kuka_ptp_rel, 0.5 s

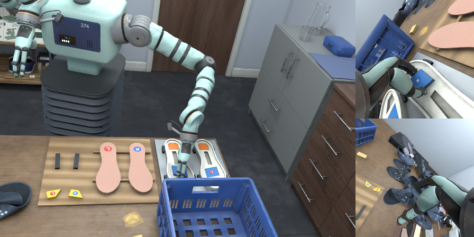R joints 136 47 -98 101 -111 84 -122, 496 -15 411, 0 0 -100, 100 0 0, 81, tips 13 -10 103, 18 89 104, 3 90 105. L joints -3 72 -7 100 69 -48 32, 426 496 40, -1 1 -100, -100 -4 1, 42, tips 13 -11 105, 18 -64 105, 3 -65 105. Torso joints 241. Base. Camera 1394 431 961, -81 2 -58, -9 98 16

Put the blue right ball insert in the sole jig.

R: PTP_REL {A1 -0.02, A2 -0.04, A3 -0.01, A4 -0.06, A5 0.01, A6 -0.01, A7 -0.03}
L: PTP_REL {A1 0.05, A2 -0.01, A3 -0.03, A4 -0.05, A5 0.03, A6 0.00, A7 -0.04}
L: GRIP(49.9)
L: SET_thumb({thumb_x -0.5, thumb_y 8.3, thumb_z 0.1})
L: SET_index({index_x 0.0, index_y -5.9, index_z 0.1})
L: SET_middle({middle_x 0.0, middle_y -5.2, middle_z 0.9})
